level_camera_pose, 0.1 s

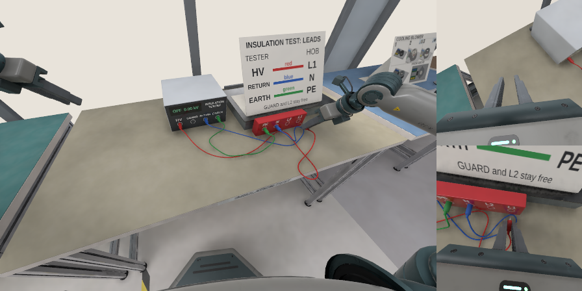R 389 407 500, -16 86 48, 95 0 31, 13. L -491 251 442, 5 83 56, 100 0 -9, 30. Base. Camera 454, 0 73 68, 100 0 0
R597602375484586548595500531013 L377563360505583556600500491030 B500500500

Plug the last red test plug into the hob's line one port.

R597602376484586548595500531000
